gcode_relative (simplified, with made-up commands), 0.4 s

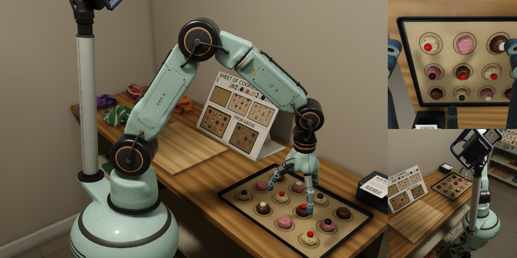R 323 -336 150, 0 1 -100, 51 86 0, 142, tips 0 -81 147, 71 41 147, -71 41 147. Base. Camera -448 -835 797, 55 71 -44, 78 -62 -2

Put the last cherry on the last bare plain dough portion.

G91 G1 X-0.3 Y62.8 Z45.8
M100 (thumb) 0.0 -0.9 -0.1
